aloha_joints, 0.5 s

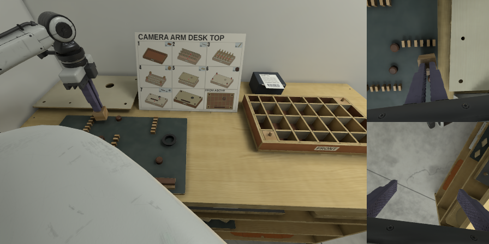R joints 128 82 -110 123 -76 102 -107, 335 -367 161, 0 0 -100, 53 85 0, 128. L joints 107 110 -97 106 86 -100 -49, 259 585 85, 0 1 -100, 70 72 1, 8. Torso joints 357. Base. Head 41 46. Camera 130 53 467, 52 46 -72, 66 -75 0
[1.867, 1.925, -1.697, 1.843, 1.504, -1.741, -0.854, 0.07, 2.232, 1.437, -1.919, 2.147, -1.331, 1.778, -1.859, 1.00, 0.357, 0.000, 0.000, 0.000, 0.722, 0.803]

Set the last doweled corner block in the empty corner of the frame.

[1.866, 1.738, -1.572, 1.789, 1.561, -1.827, -0.658, 0.00, 2.232, 1.437, -1.919, 2.146, -1.331, 1.778, -1.860, 1.00, 0.357, 0.000, 0.000, 0.000, 0.721, 0.803]
